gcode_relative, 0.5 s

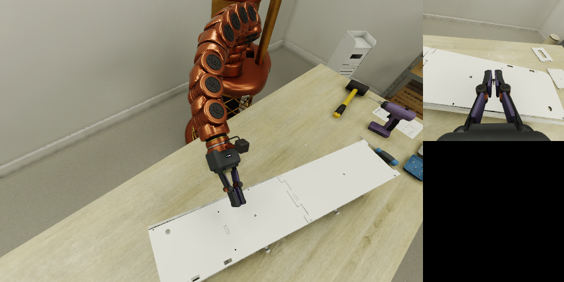R 867 41 988, 80 43 -43, 56 -79 25, 5. Camera 1049 -35 1475, -59 -1 -81, -10 99 6

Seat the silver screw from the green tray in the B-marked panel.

G91 G1 X71.9 Y4.6 Z-20.2 A14.7 B1.2 C-12.0 S0.0
